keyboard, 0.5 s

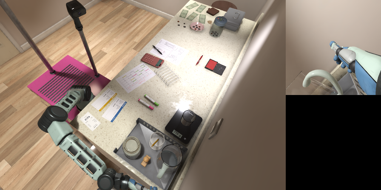R 59 843 49, 89 -4 46, 46 2 -89, 0, tips 54 80 67, 19 68 88, 4 71 94, -11 67 89, -27 58 77. Camera 1001, 1 85 52, 100 -1 0

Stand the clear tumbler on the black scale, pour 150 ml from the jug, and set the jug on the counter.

> d38 f1 w23
